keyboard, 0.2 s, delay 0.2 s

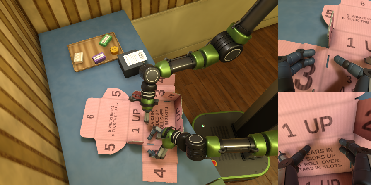R 14 896 425, 1 100 -1, 12 1 99, 76, tips 0 -47 146, 12 46 147, -12 46 147. L 15 907 269, -74 67 -8, -10 1 99, 44, tips 0 31 129, 12 -30 131, -12 -30 131. Base. Camera 921, -3 86 52, 100 3 0

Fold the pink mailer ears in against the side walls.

R> d1 f6 x1
